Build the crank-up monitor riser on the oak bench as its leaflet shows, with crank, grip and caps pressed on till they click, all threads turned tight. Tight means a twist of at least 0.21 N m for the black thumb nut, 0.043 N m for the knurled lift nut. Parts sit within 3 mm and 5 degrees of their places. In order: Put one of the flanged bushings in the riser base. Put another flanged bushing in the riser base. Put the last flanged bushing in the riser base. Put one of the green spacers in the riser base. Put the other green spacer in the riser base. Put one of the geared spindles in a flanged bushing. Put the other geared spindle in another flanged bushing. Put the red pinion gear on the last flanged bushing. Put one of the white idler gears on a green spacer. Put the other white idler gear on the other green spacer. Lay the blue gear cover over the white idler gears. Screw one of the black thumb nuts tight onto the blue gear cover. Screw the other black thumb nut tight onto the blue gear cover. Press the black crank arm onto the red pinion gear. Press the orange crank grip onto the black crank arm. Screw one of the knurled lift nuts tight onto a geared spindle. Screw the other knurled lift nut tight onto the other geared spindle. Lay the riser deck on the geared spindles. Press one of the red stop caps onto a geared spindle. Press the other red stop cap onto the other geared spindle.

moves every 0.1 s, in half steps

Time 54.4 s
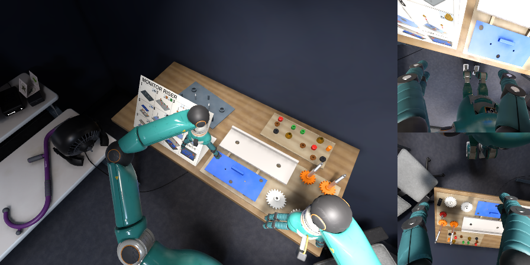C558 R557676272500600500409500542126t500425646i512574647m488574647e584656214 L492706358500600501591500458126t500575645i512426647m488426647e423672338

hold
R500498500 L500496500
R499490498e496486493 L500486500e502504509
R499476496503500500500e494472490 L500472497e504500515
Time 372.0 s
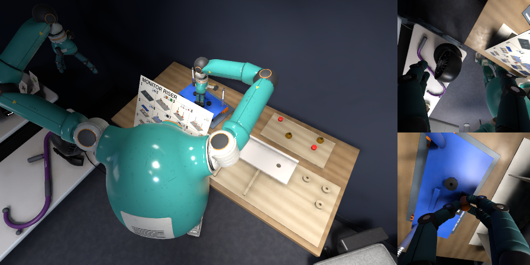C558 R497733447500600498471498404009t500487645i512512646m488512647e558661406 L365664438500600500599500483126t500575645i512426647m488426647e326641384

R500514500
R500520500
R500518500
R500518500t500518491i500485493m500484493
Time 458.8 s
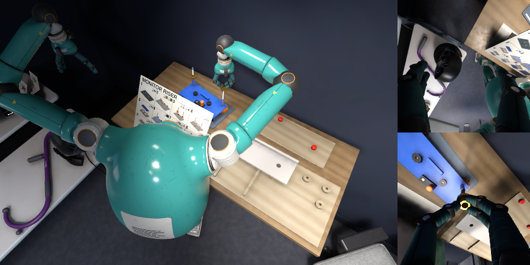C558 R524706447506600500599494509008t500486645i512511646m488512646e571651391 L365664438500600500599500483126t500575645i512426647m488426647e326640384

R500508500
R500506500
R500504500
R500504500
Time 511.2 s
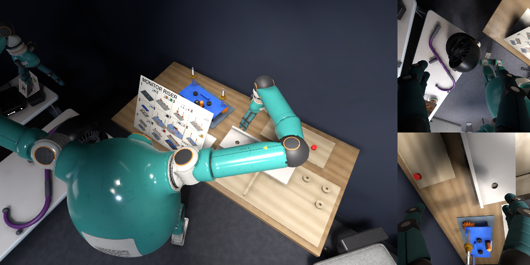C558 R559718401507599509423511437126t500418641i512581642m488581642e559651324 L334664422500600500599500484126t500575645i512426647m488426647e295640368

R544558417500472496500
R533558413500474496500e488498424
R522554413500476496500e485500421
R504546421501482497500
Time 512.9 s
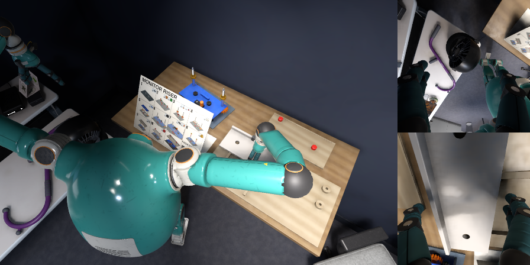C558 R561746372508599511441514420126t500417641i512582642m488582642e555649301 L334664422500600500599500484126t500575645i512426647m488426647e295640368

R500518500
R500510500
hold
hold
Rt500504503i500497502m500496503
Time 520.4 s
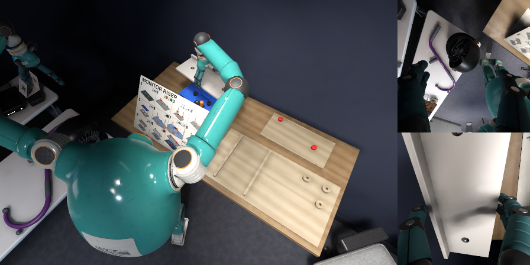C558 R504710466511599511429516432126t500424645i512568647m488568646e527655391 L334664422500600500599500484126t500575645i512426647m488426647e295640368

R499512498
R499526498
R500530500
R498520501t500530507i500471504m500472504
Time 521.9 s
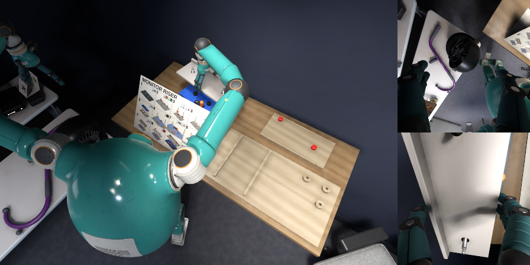C558 R505717466509599508428512431126t500424645i512568647m488568647e527659392 L334664422500600500599500484126t500575645i512426647m488426647e295640368

R508502507484500518500
R503502503490500511500
R502500499495500504500
R497498497
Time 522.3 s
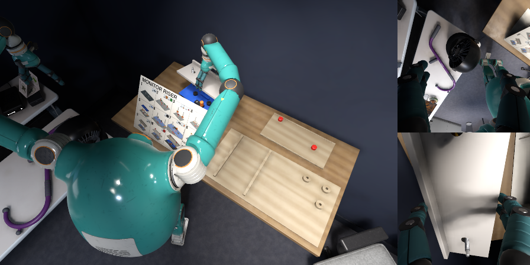C558 R505718467499600499428499431126t500423644i512567647m488568647e523662395 L334664422500600500599500484126t500575645i512426647m488426647e295640368

R497498497
R497498497
R498500496503500497500
R498502496506500493500
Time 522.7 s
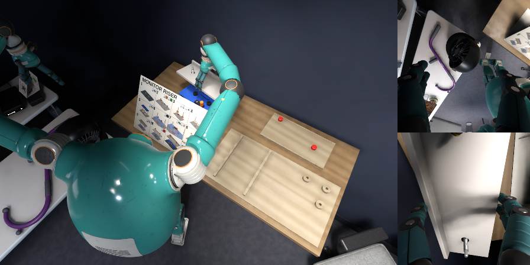C558 R505718467500600500428500431126t500423644i512567647m488567647e524661394 L334664422500600500599500484126t500575645i512426647m488426647e295640368

R497504497512500488500
R496504495517500484500
R496500495514500487500
R498498496507500492500
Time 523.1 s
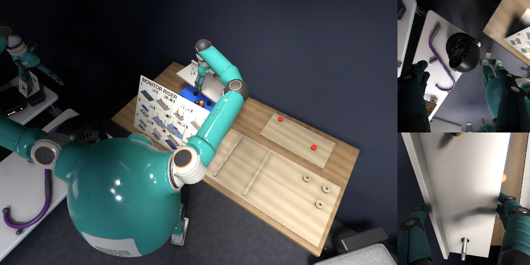C558 R504719466510599509428514431126t500423644i512567647m488568647e528660391 L334664422500600500599500484126t500575645i512426647m488426647e295640368

R500498500
hold
hold
hold
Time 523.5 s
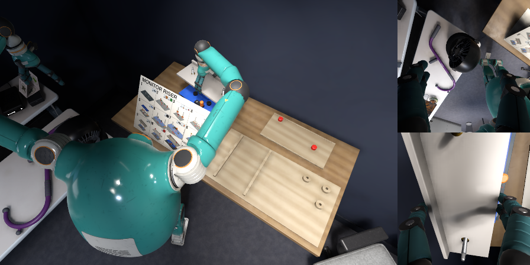C558 R504720466511599510429515432126t500423644i512567647m488568647e528660391 L334664422500600500599500484126t500575645i512426647m488426647e295640368

R499500498
R499504498502500499500
R500506500
R500508500t500523506i500478503m500479503
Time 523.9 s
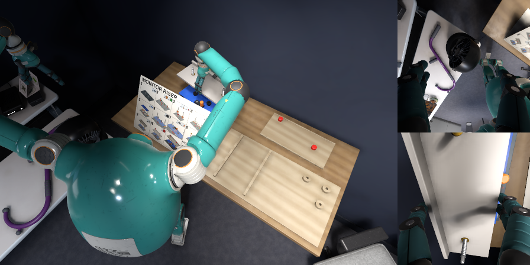C558 R504721466512599511429516432126t500423644i512567647m488568647e528660391 L334664422500600500599500484126t500575645i512426647m488426647e295640368

Rt500507503i500493502m500493502
Rt500499500i500501500m500501500
Rt500498500i500502500m500502500
Rt500498499i500504500m500504500
Rt500498498i500504500m500504500
Rt500494495i500511496m500511496
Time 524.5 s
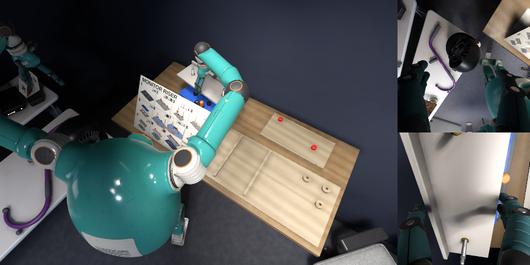C558 R504721466512599511429516432126t500419643i512572646m488572646e528660391 L334664422500600500599500484126t500575645i512426647m488426647e295640368

Rt500495496i500509496m500509496
Rt500499499
Rt500502502
hold
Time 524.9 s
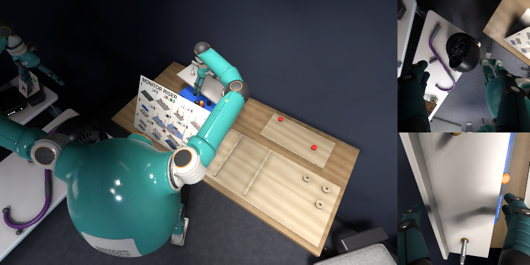C558 R504721466512599511429516432126t500416640i512581643m488581643e528660391 L334664422500600500599500484126t500575645i512426647m488426647e295640368

hold
hold
Rt500501500
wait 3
R500484500
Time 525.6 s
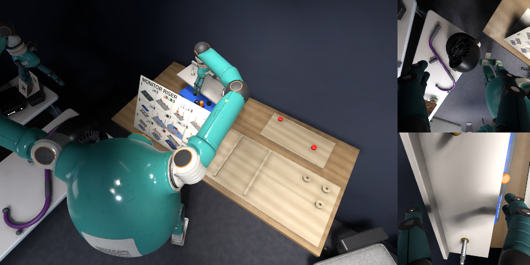C558 R504721466512599511429516432126t500418641i512581643m488581643e528660391 L334664422500600500599500484126t500575645i512426647m488426647e295640368

R500466500
R497454497
R493456490
R487470482
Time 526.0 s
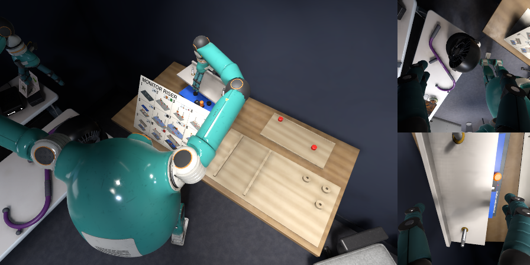C558 R503712465512599511429516432126t500418641i512581643m488581643e528657390 L333664422500600500599500484126t500575645i512426647m488426647e295640368

R482488475
R487496482
R495498494
hold
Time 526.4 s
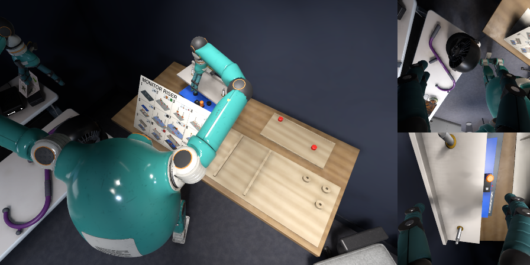C558 R501711462512599511429516432126t500418641i512581643m488581643e530655389 L333664422500600500599500484126t500575645i512426647m488426647e295640368

hold
B501499500
B508495500
B521488499
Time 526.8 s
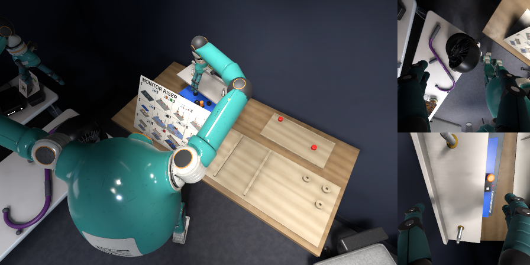C558 R502711463512599511429517432126t500418641i512581643m488581643e531655390 L334664423501600500599499484126t500575645i512426647m488426647e296640369

B534480498
B540476498
B538477498
B528484499
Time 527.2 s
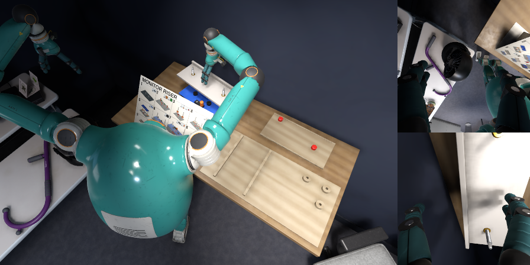C558 R516713478511599510428515432126t500418641i512581643m488581643e542655403 L349664440500600499599500484126t500575645i512426647m488426647e308640383

B513493499
hold
hold
hold
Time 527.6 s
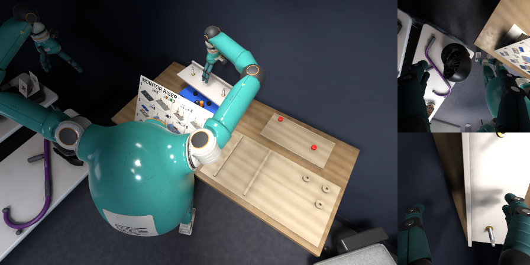C558 R516711478512599511428516432126t500418641i512581643m488581643e545655406 L348664440500600500599500484126t500575645i512426647m488426647e310640386

hold
hold
hold
hold
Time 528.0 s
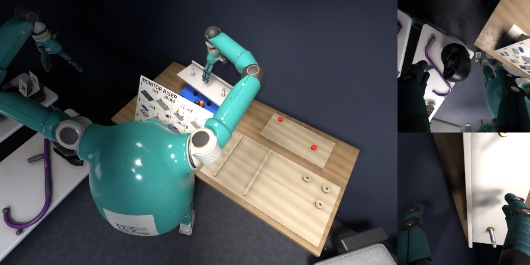C558 R517712479512599511428516432126t500418641i512581643m488581643e545655406 L349664441500600500599500484126t500575645i512426647m488426647e310640386

hold
hold
R505478496500502500500t500503502i500497502m500497502
R510456489500504500500t500511504i500489504m500489504
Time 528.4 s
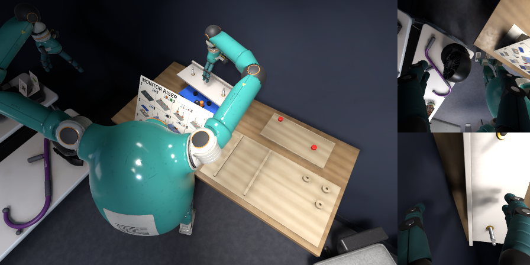C558 R517708478512599511427516433126t500419642i512580643m488580643e545655406 L349664441500600500599500484126t500575645i512426647m488426647e310640386

R526442470501512502500t500511504i500488504m500488504
R543448454500522504500t500509502i500490502m500490502
R560460439499530507500i500488501m500488501
R569478429499532507500t500502500i500487500m500487500
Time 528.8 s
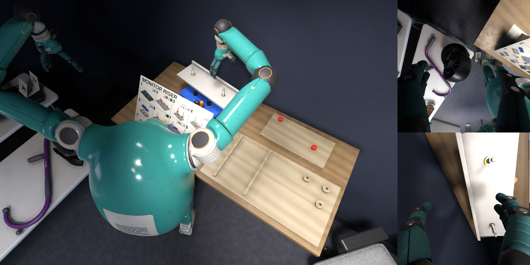C558 R525699469510599510418514444120t500430645i512567647m488567647e553650397 L349664441500600500599500484126t500575645i512426647m488426647e310640386

R574494427499534507500t500504500i500488500m500488500
R576504426499536507500t500510500i500488500m500488500
R577512427498536505500t500511500i500488500m500488500
R576516430498536505500t500510500i500488500m500488500
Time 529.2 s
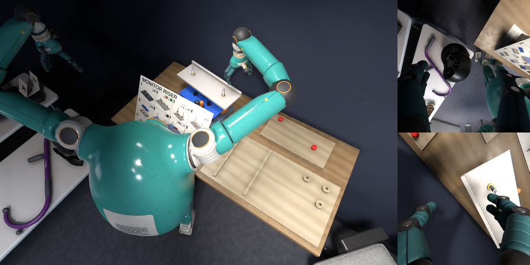C558 R542699453508599508406510468095t500439646i512551647m488551647e565650380 L349664441500600500599500484126t500575645i512426647m488426647e310640386

R577524432498536505500t500508500i500488500m500488500
R579528433498536505500t500508500i500488500m500488500
R578532436498534505500t500509500i500488500m500488500
R577536438498534505500t500510500i500488500m500488500
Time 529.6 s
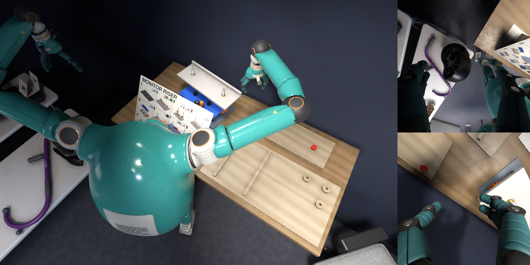C558 R560706437505600505400505497068t500450646i512535647m488535647e572651363 L349664441500600500599500484126t500575645i512426647m488426647e310640386

R577542443498534505500t500511500i500488500m500488500
R579546446498532505500t500510500i500489500m500489500
R581550452497532503500t500511500i500495500m500495500
R581554456497532503500t500512500i500496500m500496500
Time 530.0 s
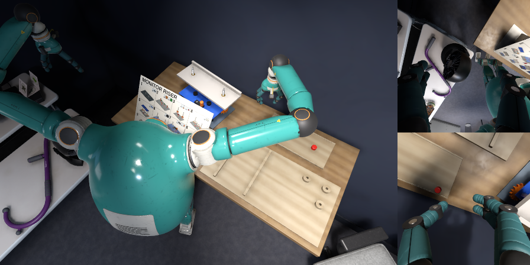C558 R577717426502600502402502521045t500463646i512525647m488525647e574652350 L349664441500600500599500484126t500575645i512426647m488426647e310640386

R578560464497530503500t500512500
R578564473499528503500i500499500m500499500
R575570486498524501500t500509498i500491498m500491498
R568574500498520501500t500504500i500499500m500499500e499518531
